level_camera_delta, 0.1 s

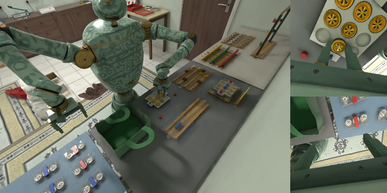R -367 525 343, 0 100 0, -73 0 -68, 110. L 80 708 690, 0 100 0, -89 0 46, 33. Base. Camera 741, -4 73 68, 100 6 0

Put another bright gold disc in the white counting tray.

R500500500 L500506500500500500496
